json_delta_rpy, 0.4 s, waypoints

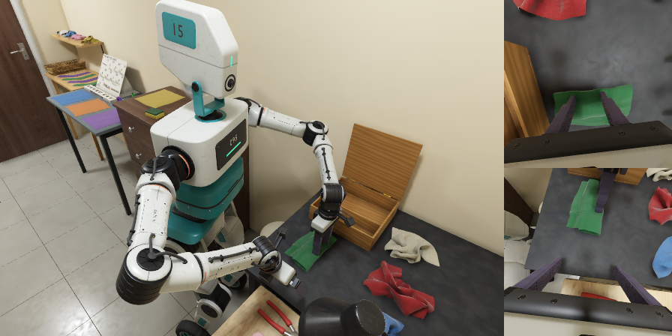R 401 -163 57, 13 39 -91, 95 -30 0, 128. L 478 42 30, -1 0 -100, -31 -95 0, 59. Base. Camera 543 -703 883, -35 74 -58, 91 42 0

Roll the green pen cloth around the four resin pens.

{"right": {"position": {"x": 0.0, "y": 0.3, "z": 0.1}}, "left": {"position": {"x": -19.5, "y": 7.1, "z": 12.4}, "rotation": {"roll": 0.3, "pitch": -0.4, "yaw": 0.5}}, "base": {"forward": 0.0, "left": -0.1, "turn_left": 0.0}}
